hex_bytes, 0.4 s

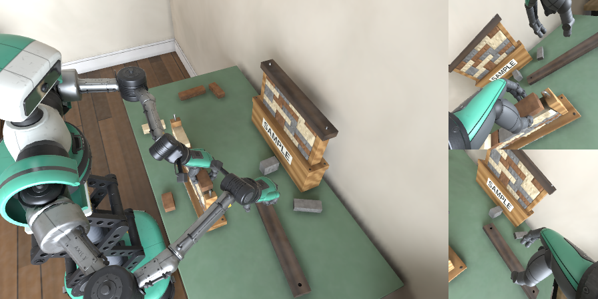R 99 797 448, 0 100 -1, 76 0 65, 64, tips 15 7 124, 24 87 126, 7 87 125, -10 40 66, -22 39 60. L -69 838 556, -1 100 0, -92 -1 -39, 38, tips 15 -20 124, 24 -72 125, 6 -72 125, -10 -43 56, -22 -42 51. Base. Camera 1837, 0 78 63, 100 0 0

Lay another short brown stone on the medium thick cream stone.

8008008008008008005488008008008008008008008008008008008008008008008217FD83D800800800C25800800800800800800800800800800800800800800800800800800
